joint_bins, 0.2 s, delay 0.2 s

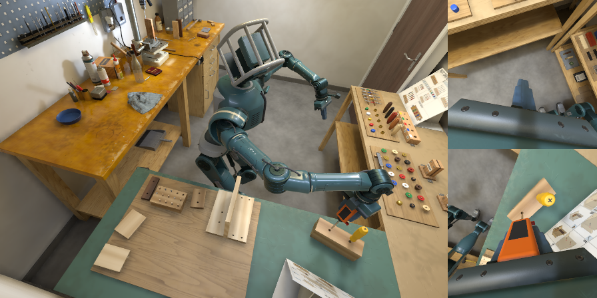R joints 100 42 -88 57 -89 101 -30, 580 -360 236, 1 0 -100, 72 -70 0, 42. L joints 103 74 -105 114 -100 61 17, 491 319 153, 45 -13 -89, -43 -90 -9, 0. Torso joints 365. Base. Camera 246 -887 978, -20 64 -74, 93 35 5

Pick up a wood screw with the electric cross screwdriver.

128 128 128 128 128 128 128 74 128 128 128 128 128 128 128 0 128 128 128 128
